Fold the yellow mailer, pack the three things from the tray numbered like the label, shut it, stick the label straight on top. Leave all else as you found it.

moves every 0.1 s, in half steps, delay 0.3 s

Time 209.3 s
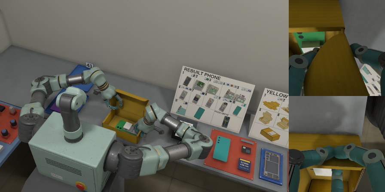C544 R515822503478596517420492441006t500489643i507499641m487508645e579766444 L481809543548587493489514598021t500529648i511492647m489494646e385765529

L486492498t500508499i516492500m487492501
L486494498t500502500i508496501m492496501
L486492498t500504499i507496500m491495500
L486492498t500502500i505497500m493496500
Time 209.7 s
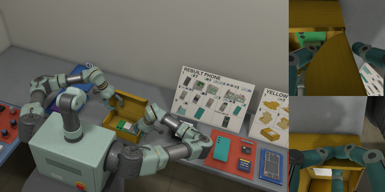C544 R515822503478596517420492441006t500489643i507499641m487508645e579766444 L480808543548587493489514598039t500534647i522487646m480488646e384765529

L486492496t500501500i505498500m494496500
L486494492
L479496478m498499500
L471496461
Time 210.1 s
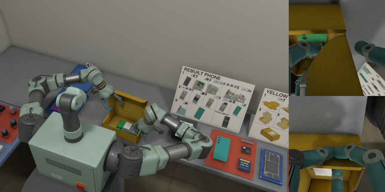C544 R515822503478596517420492441006t500489643i507499641m487508645e579766444 L478808543548587493489514598056t500538647i531482647m470483647e382764528

L466496443
L466496434
L467498431502500501500
L468500429505500504500t500497500i497501500m503501500
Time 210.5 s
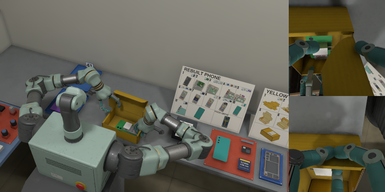C544 R515822503478596517420492441006t500489643i507499641m487508645e579766444 L474807539548587493489514598059t500538647i533482647m467481647e378764528

L473500429510500511500t500496499i495503499m505503499
L476498430518498519500t500491498i489506497m511507497
L481498430522498523500t500486496i483510494m517510494
L486498434525498522500t500500501i499500500m501500500
